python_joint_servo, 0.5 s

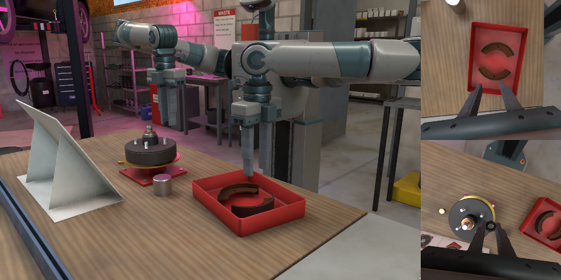R joints 108 14 -94 104 -73 86 -103, 515 26 192, 0 0 -100, -21 98 0, 26. L joints 108 70 -102 120 -82 91 -35, 490 400 137, 0 0 -100, -99 -10 0, 47. Torso joints 643. Camera 1043 963 437, -57 -77 -28, -80 60 -2
right.servo_j([1.886, 0.247, -1.644, 1.822, -1.276, 1.499, -1.794])
right.gripper.move(0.026)
left.servo_j([1.880, 1.221, -1.774, 2.086, -1.439, 1.593, -0.612])
left.gripper.move(0.047)
torso.move(0.643)

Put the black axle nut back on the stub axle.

right.servo_j([1.894, 0.381, -1.668, 1.810, -1.277, 1.530, -1.816])
right.gripper.move(0.000)
left.servo_j([1.879, 1.223, -1.775, 2.086, -1.440, 1.592, -0.614])
